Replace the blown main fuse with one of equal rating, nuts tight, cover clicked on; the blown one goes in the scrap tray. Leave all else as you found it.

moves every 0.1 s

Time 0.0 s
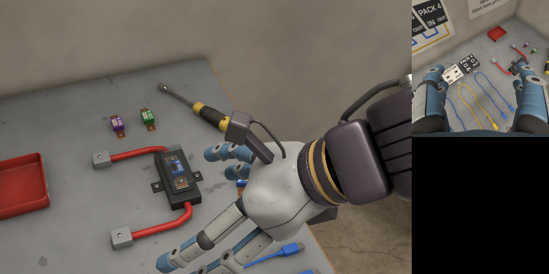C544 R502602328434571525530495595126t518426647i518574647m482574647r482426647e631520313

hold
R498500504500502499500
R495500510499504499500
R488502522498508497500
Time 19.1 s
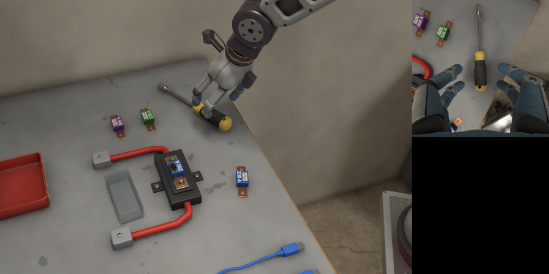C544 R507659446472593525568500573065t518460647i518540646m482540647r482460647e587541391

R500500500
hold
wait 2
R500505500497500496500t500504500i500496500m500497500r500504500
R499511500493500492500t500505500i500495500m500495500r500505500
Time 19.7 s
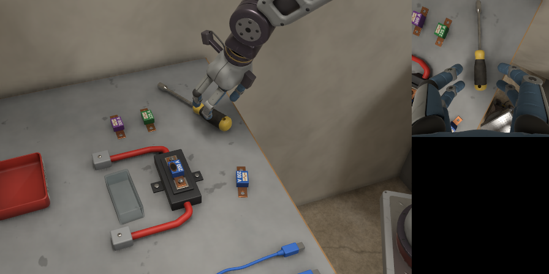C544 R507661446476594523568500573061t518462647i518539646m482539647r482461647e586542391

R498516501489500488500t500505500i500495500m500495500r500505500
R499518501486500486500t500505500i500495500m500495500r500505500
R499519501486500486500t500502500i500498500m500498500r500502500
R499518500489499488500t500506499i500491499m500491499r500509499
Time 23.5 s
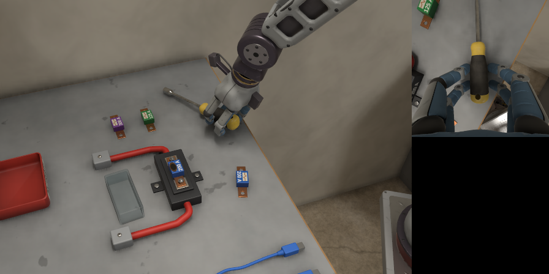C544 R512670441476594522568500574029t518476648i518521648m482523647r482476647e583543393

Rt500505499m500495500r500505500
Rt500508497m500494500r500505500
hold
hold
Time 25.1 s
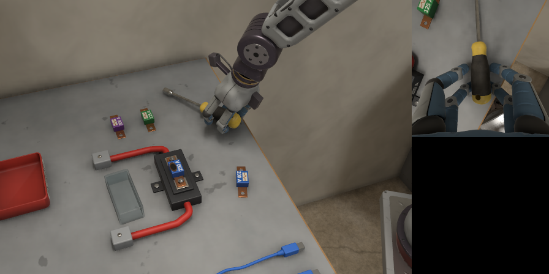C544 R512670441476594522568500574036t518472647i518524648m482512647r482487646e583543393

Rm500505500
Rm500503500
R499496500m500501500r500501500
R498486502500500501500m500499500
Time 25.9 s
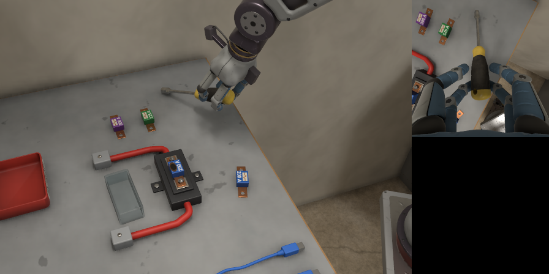C544 R508654445474594524568500574036t518472647i518524648m482514646r482484647e589540389

R482458517498500498500m500496498r500506499
R478461520496500495500r500506498
R476465523494500494500m500499500
R473468525494500494500m500501501r500502498
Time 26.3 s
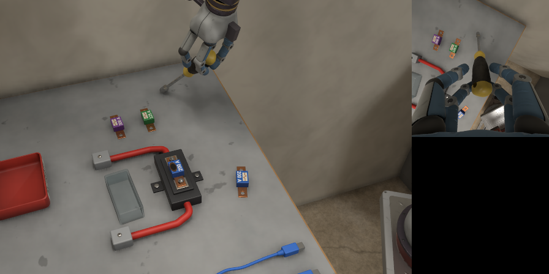C544 R499638453480596518568501573036t518472647i518524648m482513646r482489646e586542392

R471472527494500494500m500503502r500499499
R469476529495500494500m500504502r500496500
R469481529495500494500m500502501r500496501
R471486526495500494500
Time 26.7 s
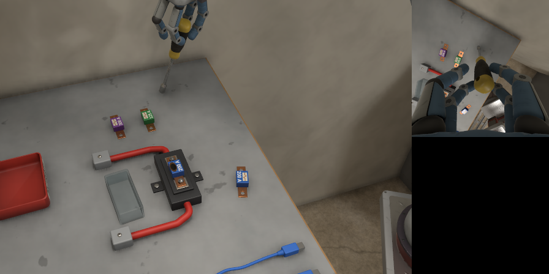C544 R486628465489599510568500574036t518472647i518524648m482516648r482486646e572550403

R476493522496500495500m500499499r500499501
R483502516497500497500
R490509509498500498500t500501500
R495513504i500501499
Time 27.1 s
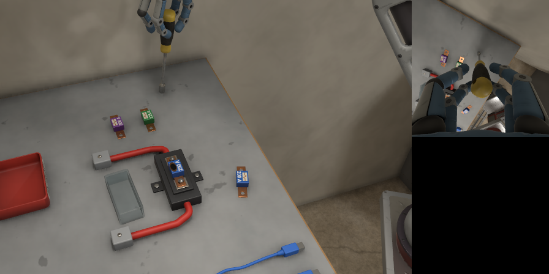C544 R480630470494600505568500573036t518473647i518524648m482515647r482485647e561559411

R498512502
R500507501
Rt500501500
Ri500501500
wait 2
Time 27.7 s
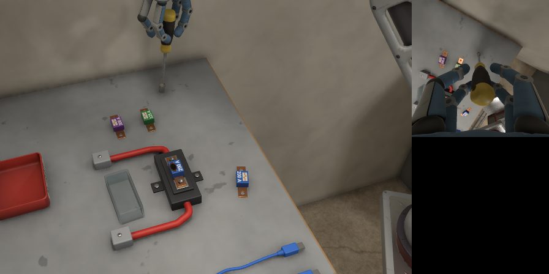C544 R480632471494600506568500573036t518474647i518526647m482515647r482485647e560559412

Rt500515500i500491501m500495500r500505500
Ri500492501
Rt500513499i500491500
Ri500489499
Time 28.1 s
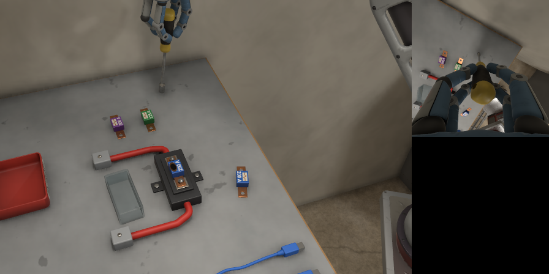C544 R480632471494600506568500573016t518487647i518519648m482511647r482489647e560559412

Rt500503500m500498500
Rt500504499i500489498m500496499r500502500
Rt500506499i500489497m500496499r500503500
Rt500508497m500496498r500505499
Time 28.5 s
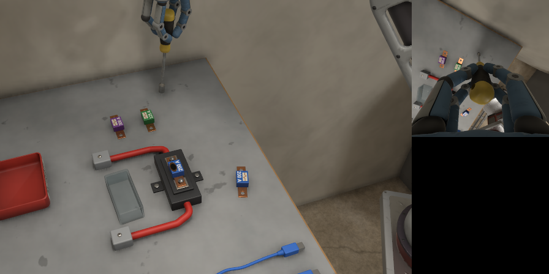C544 R480632471494600506568500573009t518489648i518513648m482510647r482489647e560559412

Rt500509496m500496498r500506498
Rt500510495r500507497
hold
hold
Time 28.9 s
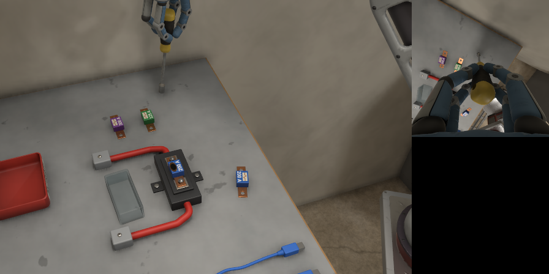C544 R480632471494600506568500573007t519491647i518514649m482510647r482490647e560559412

R500494500
R500488500
R500480500
R500473499
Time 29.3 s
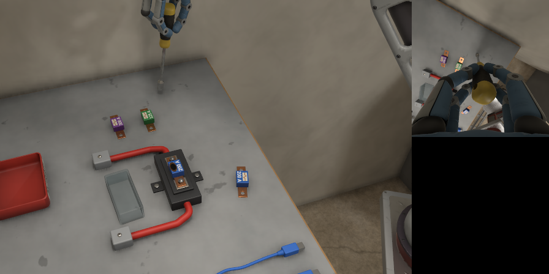C544 R480628471494600506568500573007t519491646i518514649m482510647r482490647e560559412

R500462495500502500500
R501456488499504500500
R502466470498510500500
R504483451498517500500
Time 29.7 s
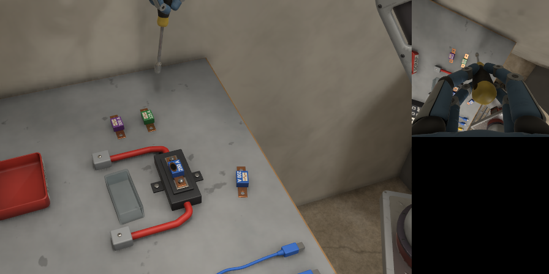C544 R481612465494600505573501568007t519491646i518514649m482510647r482490647e562557408

R504494440498520499500
R505498440497521499500
R504500440497521499500
R504500440497521499500
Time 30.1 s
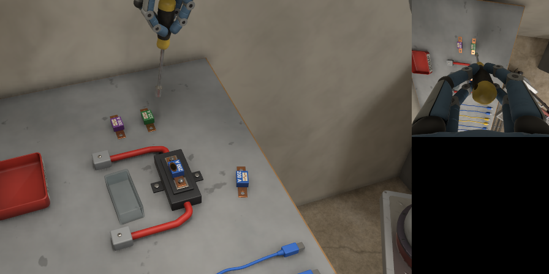C544 R482611440496600504590502544007t519491646i518514649m482510647r482490647e569549395

R504500439497521499500
R505500440497521498500
R505500443497520498500
R504504450498517498500
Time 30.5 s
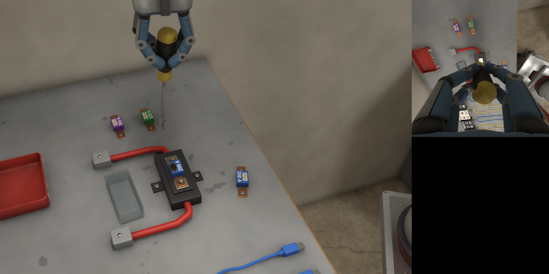C544 R484611415499600501599501515007t519491646i518514649m482510647r482490647e575544386

R502511468499511499500
R500517487499505500500
R500512498
hold
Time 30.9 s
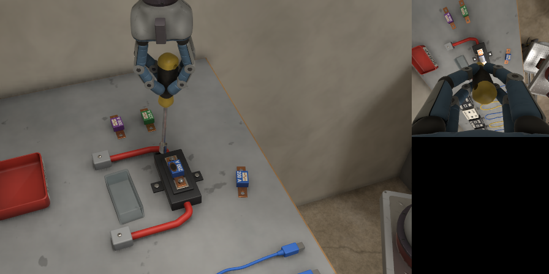C544 R485616406500600500600500505007t519491646i518514649m482510647r482490647e576544383

hold
hold
hold
R500500500
hold
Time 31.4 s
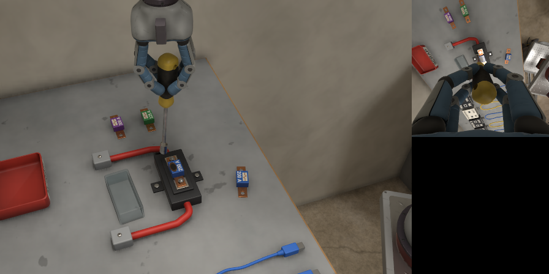C544 R485616406500600500600500505007t519491646i518514649m482510647r482490647e576544383

hold
hold
R499504503499500496500
R498507506498501493500
R497509506498501493500
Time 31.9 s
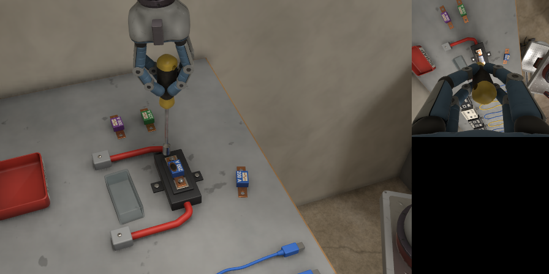C544 R485618407505600499600495504007t519491646i518514649m482510647r482490647e573545384

R499506504498501495500
R499506502
R500504501
R500504500
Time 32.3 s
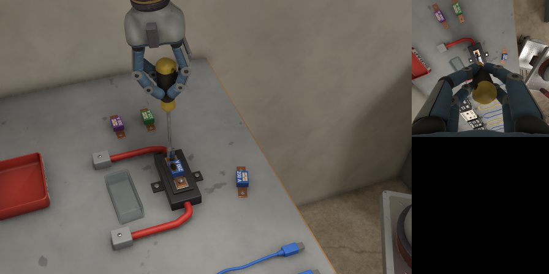C544 R485620408509600497600491504007t519491646i518514649m482510647r482490647e569547386

R500504500
hold
hold
R500500500
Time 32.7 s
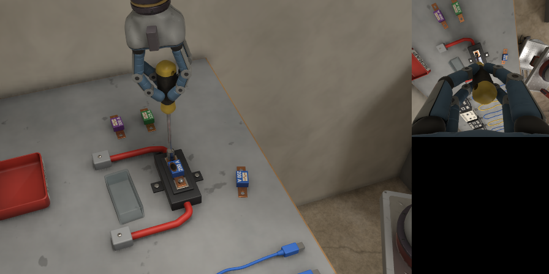C544 R485622408509600497600491504007t519491646i518514649m482510647r482490647e569547386

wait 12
R501500500
R502500500
hold
hold
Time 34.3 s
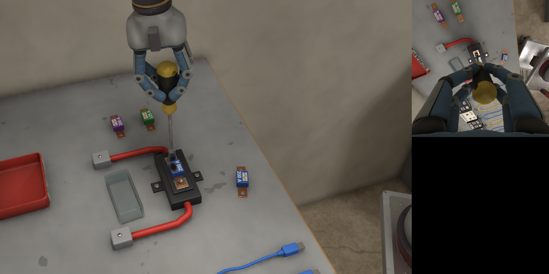C544 R485622408509600497600491504007t519491646i518514649m482510647r482490647e570547385

hold
hold
hold
R500499499
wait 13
R500501501
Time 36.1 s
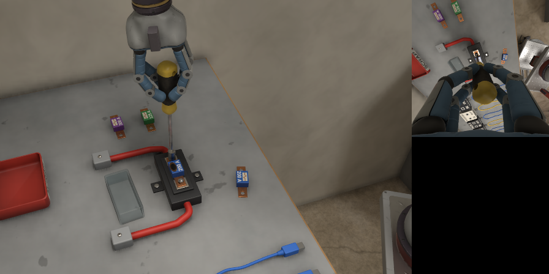C544 R485622408509600497600491504007t519491646i518514649m482510647r482490647e570547385

hold
R500501500
R500501500
R500501500
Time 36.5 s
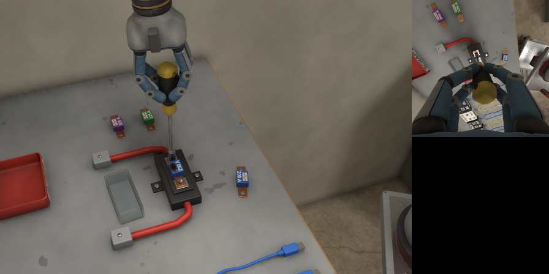C544 R485622408509600497600491504007t519491646i518514649m482510647r482490647e570547385

R500501500
R500502500
R500503500
R500503500
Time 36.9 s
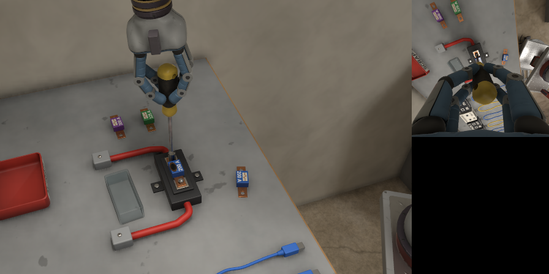C544 R485623408509600497600491504007t519491646i518514649m482510647r482491647e570547385

R500503500
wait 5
R501502500501499502500
R501502500502498505500
R501502500502495506500
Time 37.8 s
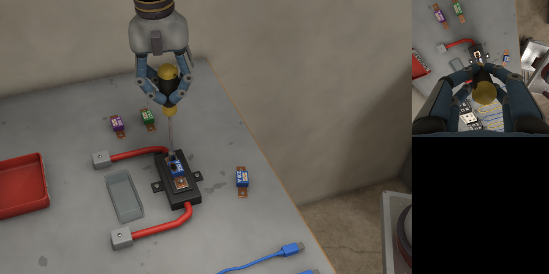C544 R485623408506600498600494505006t519492646i518514649m482510646r482491646e572546385

R501502500502491506500
R501503500501487504500
R500502500500482502500
R499502500500474500500
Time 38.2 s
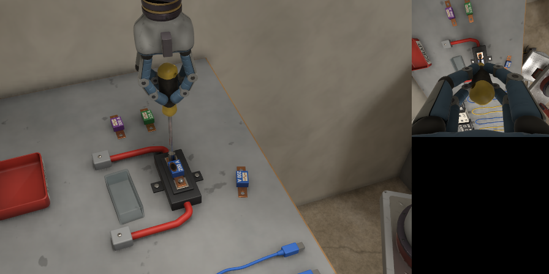C544 R485623408500600500597500522006t519492646i518514649m482510646r482491646e575544384

R500502500500466500500t499497501m500500501r500500501
R500502500500457500500t499496501
R500502500500450500500t498496501m500500501
R500503500500446500500t499500500r500501499
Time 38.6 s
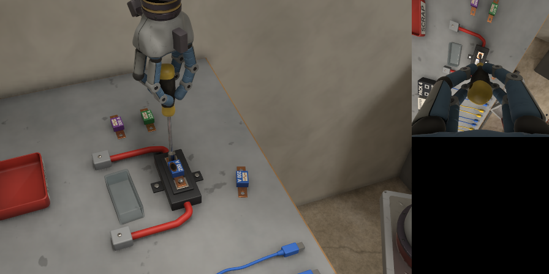C544 R485623408500600500575500566008t518488647i518512648m482510647r482489647e575544384

R500503500500445501500t499503499r500503498
R500502500500445501500t500507499r500505498
R500502500501446500500
R500502500501446500500
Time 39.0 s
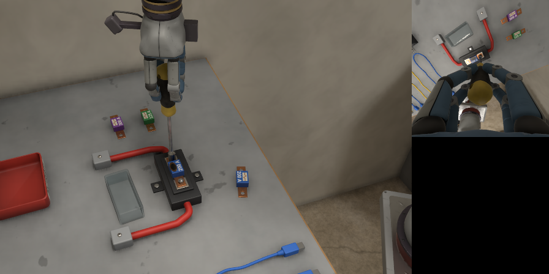C544 R485623408500600500498500600007t518489648i518512648m482510647r482489647e575544384

R500502499500445500500t501501499m500499499r500502500
R500502500500445499500t501502497m500498498r500502500
R500502500500446499500m500498497r500503500
R500502500500446500500t500504496m500498497r500505499
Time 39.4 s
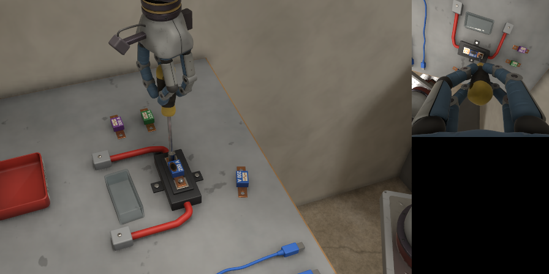C544 R485624409500600500435500576007t519489647i518512648m482510647r482489647e575544384

R500502500500445500500t499506497m500498498r500506499
R500502500500445500500t499507498m500498500r500507498
R500502499500445500500
R501502499500446500500
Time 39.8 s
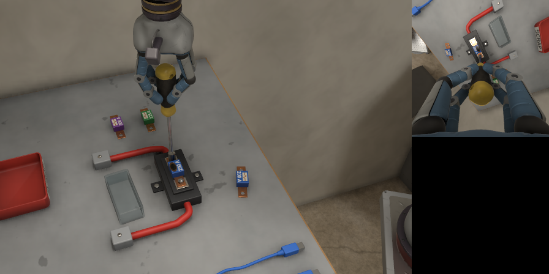C544 R485624408500600500400500499006t519491646i518513648m482511646r482490647e575544384

R500502499500446500500
R500502500500445499500t500499502m500498501r500500499
R500502500500445499500
R500502500500445500500t499499502m500497501
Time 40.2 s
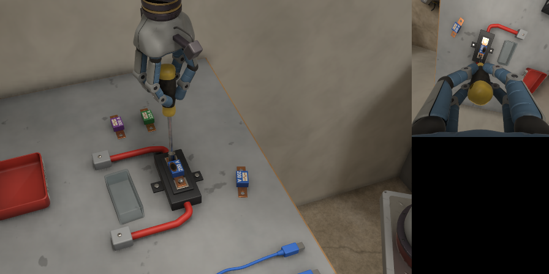C544 R485623408500600500430500429007t519489648i518512648m482510647r482488647e575544384

R500502500500446500500t499501501r500503499
R500502500500446500500t499503499r500506498
R500502500500445500500t499505497m500499499r500508498
R500502500500445500500
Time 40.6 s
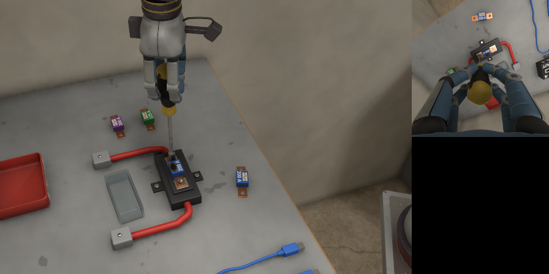C544 R485624408500600500500500400006t518489648i518511648m482509648r482488647e575544384

R500502500501445500500
R500502500501446500500
R501502499500447500500
R500502499500454500500
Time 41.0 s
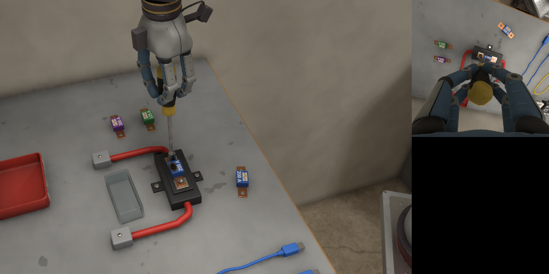C544 R485624408500600500569500428006t518490647i518512648m482510647r482489647e575544384

R500502500500465500500
R500502500500480500500
R501502500500492499500
hold
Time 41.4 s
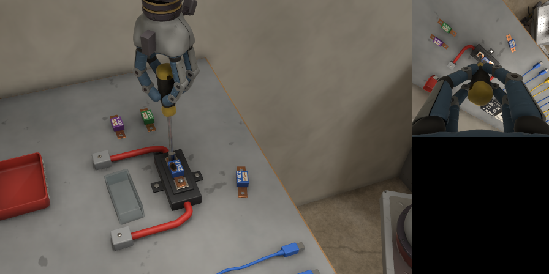C544 R485624408500600500589500455006t518490647i518512648m482510647r482489647e575544384

R500502500
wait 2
Rt500501500i500496499m500500499r500501500
R500502500500501500500t500501500i500499500m500499500r500501500
R500502500500502500500t500499500i500501500m500501500r500499500
R500502500500503500500
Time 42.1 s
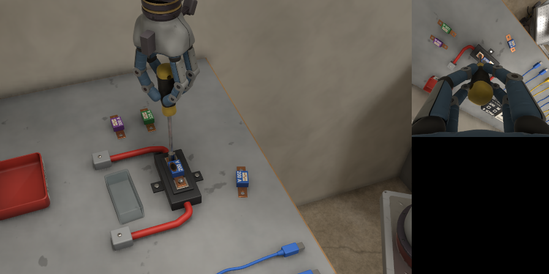C544 R485624408500600500588500453008t518489647i518513648m482511647r482489647e575544384

R500502500500504500500t500499500i500501500m500501500r500499500
R500502500500508500500t500498500i500502500m500502500r500498500
R500502500500519500500t500494500i500506500m500506500r500494500
R500501500500531500500t500491499i500509499m500509500r500490500
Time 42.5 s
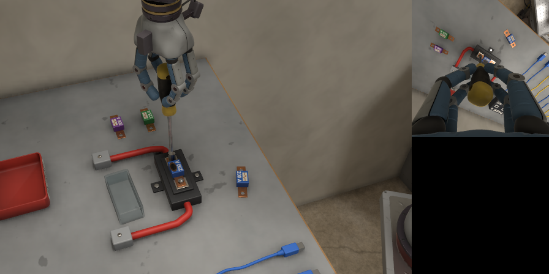C544 R485624408500600500577500436016t519484647i518516648m482514647r482485647e575544384

R500500500500545500500t500491499i500509498m500509499r500489499
R500500499500555500500t500495500i500505499r500494500
R500500499500560500500t500499500i500501500m500503500r500498500
R500500500499561500500
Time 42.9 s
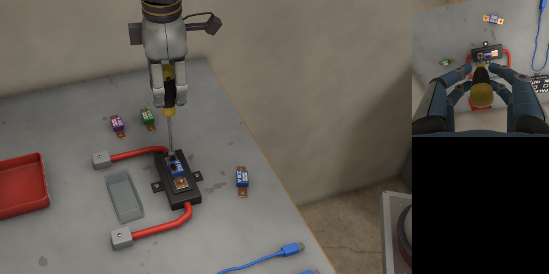C544 R485624408500600501520500402029t519478647i518523647m482521646r482477646e575544384

R500500500499561500500i500499500r500501500
R500500500500562500500
R500500500500562500500
R500500500500561500500
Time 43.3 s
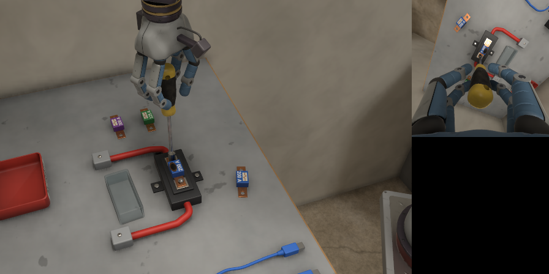C544 R485624408500600500428500430028t519478647i518522647m482522647r482478646e575544384

R500500500499561500500
R500500500499561500500
R500500501500561500500
R500500500500561500500
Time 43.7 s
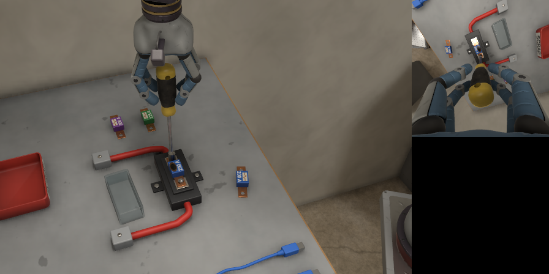C544 R485624408500600500401500511028t519478647i518522647m482522647r482478646e575544384

R500500500500562500500
R500500500500562500500
R500500500500561500500
R500500500500561500500
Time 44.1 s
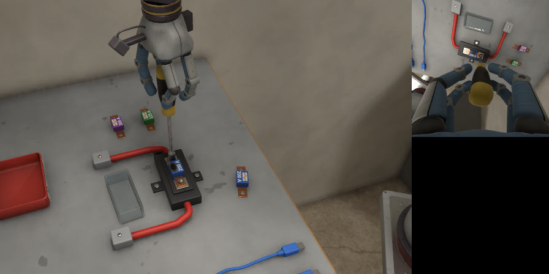C544 R485624408500600500446500584028t519478647i518522647m482522647r482478646e575544384

R500500500499561500500
R500500500500562500500
R500500500500562500500
R500500500500561500500
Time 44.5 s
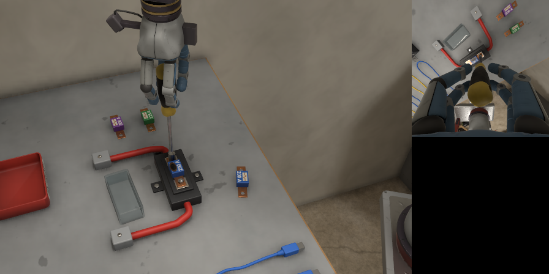C544 R485624408500600500531500595028t519478647i518522647m482522647r482478646e575544384

R500500500500561500500
R500500500500561500500
R500500500500561500500
R500500500500559500500
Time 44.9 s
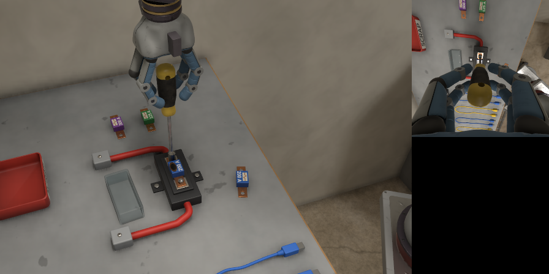C544 R485624408500600500593500536028t519478647i518522647m482522647r482478646e575544384

R500500500500549500500
R500500500500535500500
R500500500500519500500
hold
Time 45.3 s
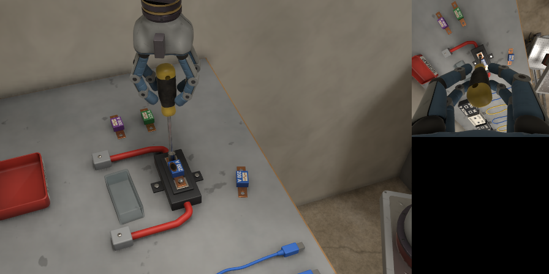C544 R485624408500600500600500494028t519478647i518522647m482522647r482478646e575544384

hold
hold
R500500500500499500500t500504500i500496500m500496500r500503500
R500500500500498500500t500505500i500495500m500495500r500504500
R500500500500496500500t500505500i500495500m500494500r500504500
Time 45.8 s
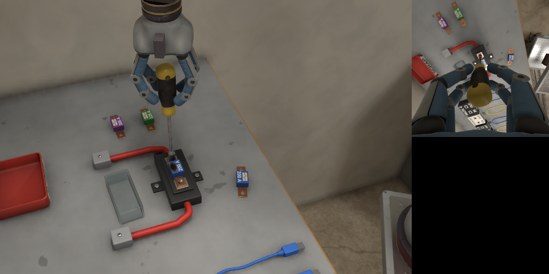C544 R485624408500600500600500495022t519482647i518519647m482519647r482480646e575544384

R500500500500492500500t500504500i500495500m500495500r500504500
R500500500500482500500t500501500i500499500m500499500r500502500
R500500500500469500500t500507497i500489496m500489496r500510497
R500500500500455500500t500501500i500498500m500499500r500501500
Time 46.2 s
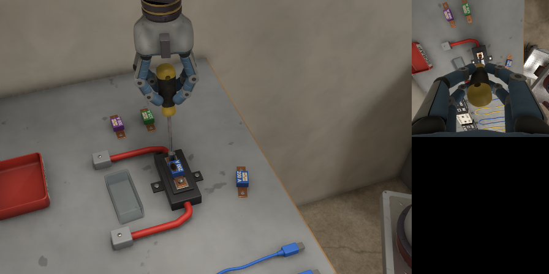C544 R485624408500600500598500521012t519486646i518514646m482513646r482485646e575544384

R500500500500445500500t500502499i500497499m500497499r500502499
R500500500500440500500t500507497i500488495m500489495r500512495
R500500500500438500500t500513494i500479490m500481491r500521491
R500500500500438500500t500511495i500482491m500484492r500518492
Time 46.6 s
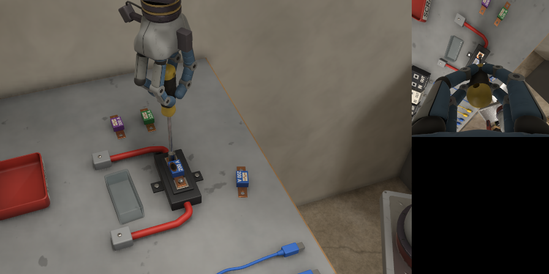C544 R485624408501600500550500587004t519491644i518510645m482507644r482487645e575544384

R500499500500438501500t500507497i500486494m500489495r500515494
R500499500500438501500t500504499i500490496m500493497r500510496
R500499500500438500500t499501500i500493498m500496499r500507498
R500500500501438500500t499500500i500496498m500499499r500505498
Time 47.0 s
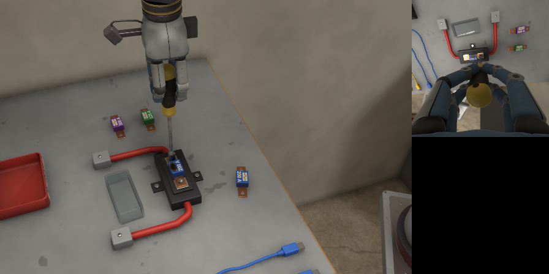C544 R485624408500600500464500593004t519491645i518511645m482507644r482487645e575544384

R500500500500439500500t499499500i500498499m500501500r500503499
R500500500500439500500t500498500i500499499m500502500r500502499
R500500500500438500500t500498501i500499500m500502501r500501500
R500500500500438500500i500498499m500500501r500502499
